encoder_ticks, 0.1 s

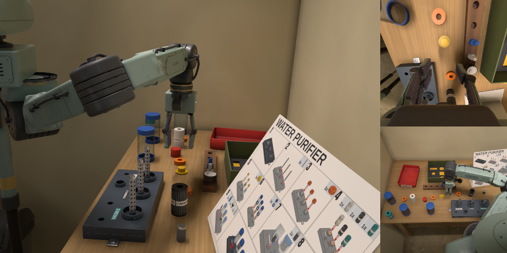R joints 62 110 -75 120 115 -92 -10, 614 18 119, -1 0 -100, 94 -33 0, 56. Torso joints 608. Base. Camera 437 -935 459, 20 94 -29, 98 -20 4
2752,3301,1190,3414,3353,998,1939,56,608,0,0,2048

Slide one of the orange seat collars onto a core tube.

2647,3287,1150,3397,3320,1020,2099,56,609,0,0,2048
